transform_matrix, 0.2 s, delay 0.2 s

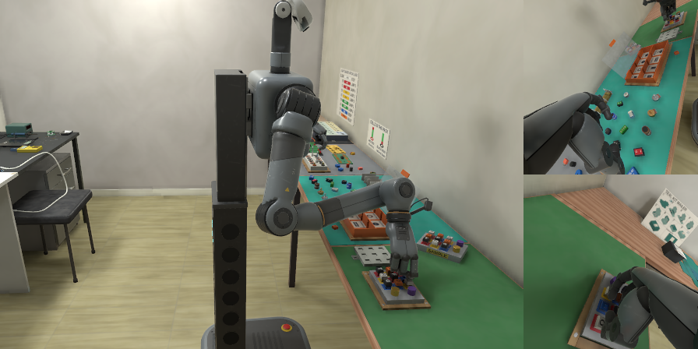R 339 -389 45, 5 14 -99, -20 -97 -15, 9, tips 17 29 107, 26 64 109, 6 44 75, -13 40 66. L 301 398 171, 1 0 -100, -79 61 -1, 27, tips 17 -17 107, 27 -76 109, 6 -44 75, -13 -40 67. Base. Camera -184 -1232 644, 14 93 -34, 99 -14 2
right matrix: 0.977 -0.205 0.053 0.339 -0.210 -0.968 0.138 -0.389 0.023 -0.146 -0.989 0.045; gripper: 0.009; thumb: 0.017 0.029 0.107; index: 0.026 0.064 0.109; middle: 0.006 0.044 0.075; ring: -0.013 0.040 0.066
left matrix: -0.608 -0.794 0.009 0.301 -0.794 0.608 0.000 0.398 -0.006 -0.007 -1.000 0.171; gripper: 0.027; thumb: 0.017 -0.017 0.107; index: 0.027 -0.076 0.109; middle: 0.006 -0.044 0.075; ring: -0.013 -0.040 0.067
base: 0.000 0.000 0.000

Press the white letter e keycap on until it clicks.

right matrix: 0.979 -0.205 0.001 0.338 -0.201 -0.962 0.186 -0.387 -0.037 -0.183 -0.982 0.025; index: 0.025 0.064 0.108; middle: 0.006 0.044 0.074; ring: -0.013 0.041 0.066
left matrix: -0.608 -0.794 0.009 0.301 -0.794 0.608 0.001 0.398 -0.006 -0.007 -1.000 0.171; thumb: 0.017 -0.016 0.107; ring: -0.013 -0.040 0.066
